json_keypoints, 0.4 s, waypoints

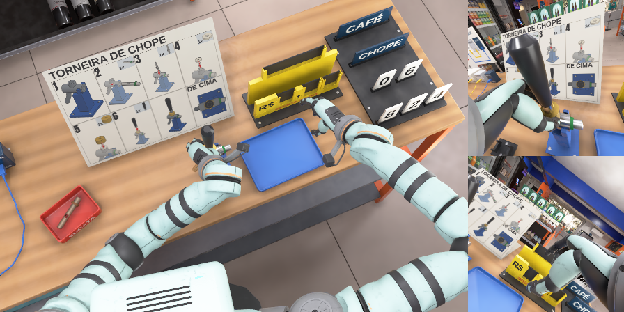R 526 -289 1079, 26 32 -91, 87 32 37, 40, tips 12 3 104, 13 76 105, 5 36 62. L 489 -52 998, 41 -26 -88, -52 -85 1, 31, tips 13 -17 104, 18 -61 105, 4 -61 105. Base. Camera 18 -85 2197, 35 -2 -94, -5 -100 0
{"right": {"points": [494.7, -327.4, 1187.7, 499.7, -298.2, 1067.6, 552.5, -279.0, 1089.6], "thumb": [12.4, 2.9, 104.2], "index": [12.7, 75.6, 105.5], "middle": [4.7, 36.1, 62.4]}, "left": {"points": [439.9, -19.9, 1103.4, 475.1, -73.4, 998.7, 501.9, -29.8, 998.0], "thumb": [12.8, -17.2, 104.2], "index": [17.8, -60.8, 105.3], "middle": [3.8, -61.3, 105.2]}, "base": [0.0, 0.0, 0.000]}

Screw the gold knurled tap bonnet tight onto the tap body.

{"right": {"points": [495.2, -326.0, 1187.8, 500.2, -297.0, 1067.7, 552.9, -277.7, 1089.6], "thumb": [12.5, 3.0, 104.2], "index": [12.7, 75.9, 105.5], "middle": [5.2, 36.2, 62.0]}, "left": {"points": [453.4, -5.7, 1101.0, 475.1, -61.0, 995.4, 501.7, -40.6, 995.5], "thumb": [13.9, -29.8, 101.5], "index": [17.0, -53.6, 103.7], "middle": [3.8, -58.8, 103.7]}, "base": [0.1, 0.0, 0.000]}
